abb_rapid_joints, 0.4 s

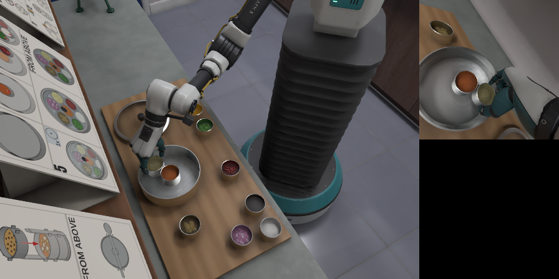R joints 25 26 80 18 -68 11, 558 -442 56, 0 0 -100, 97 -26 0, 40, tips 15 9 124, 15 84 125, 6 44 66, -10 41 58, -22 41 52. Torso joints 369. Base. Camera 1003 -101 886, -56 -20 -80, -31 95 -2
MoveAbsJ [24.5,26.5,80.0,18.3,-67.7,10.7], vmax, fine, tool0;
g_MoveTo 39.7;
Set_thumb [15.0,9.2,124.4];
Set_index [14.6,83.5,125.3];
Set_middle [6.3,44.3,65.7];
Set_ring [-9.6,40.7,58.0];
Set_little [-22.3,41.1,51.6];
Set_torso [368.7];
Set_base [0.0,0.0,0.0];

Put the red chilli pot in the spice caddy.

MoveAbsJ [23.5,26.6,92.3,21.1,-77.5,8.9], vmax, fine, tool0;
g_MoveTo 39.4;
Set_thumb [15.0,9.8,124.3];
Set_index [14.7,83.1,125.2];
Set_middle [6.3,43.7,73.2];
Set_ring [-9.7,40.3,63.1];
Set_little [-21.1,39.7,58.3];
Set_base [0.0,-0.1,0.0];
